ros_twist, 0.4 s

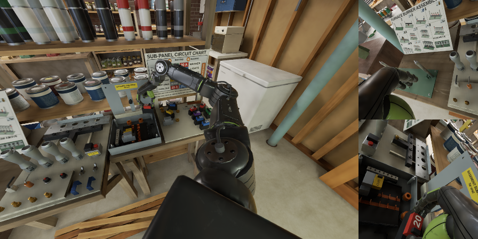R 488 -480 992, 0 1 -100, 90 44 1, 34, tips 14 23 124, 24 72 125, 6 72 125, -11 43 56, -22 42 50. L 574 137 1145, 0 0 -100, -100 0 0, 96, tips 15 12 123, 21 -106 124, 4 -106 125, -13 -107 122, -28 -104 102. Base. Head -61 40. Camera 64 -77 1356, 37 -67 -64, -88 -48 0

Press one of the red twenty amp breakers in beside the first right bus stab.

right_twist: {linear: {x: 0.085, y: 0.087, z: -0.060}, angular: {x: 0.01, y: -0.03, z: 0.79}}
right_gripper: {position: 0.019}
right_thumb: {thumb_x: 0.000, thumb_y: 0.000, thumb_z: 0.000}
right_index: {index_x: 0.000, index_y: 0.000, index_z: 0.000}
right_middle: {middle_x: 0.000, middle_y: 0.000, middle_z: 0.000}
right_ring: {ring_x: 0.000, ring_y: 0.000, ring_z: 0.000}
right_little: {little_x: 0.000, little_y: 0.000, little_z: 0.000}
left_twist: {linear: {x: 0.001, y: 0.001, z: -0.001}, angular: {x: 0.00, y: 0.00, z: 0.00}}
left_gripper: {position: 0.096}
left_thumb: {thumb_x: 0.000, thumb_y: 0.000, thumb_z: 0.000}
left_index: {index_x: 0.000, index_y: 0.000, index_z: 0.000}
left_middle: {middle_x: 0.000, middle_y: 0.000, middle_z: 0.000}
left_ring: {ring_x: 0.000, ring_y: 0.000, ring_z: 0.000}
left_little: {little_x: 0.000, little_y: 0.000, little_z: 0.000}
cmd_vel: {linear: {x: 0.000, y: 0.000}, angular: {z: 0.000}}
head: {pan: 0.00, tilt: 0.00}
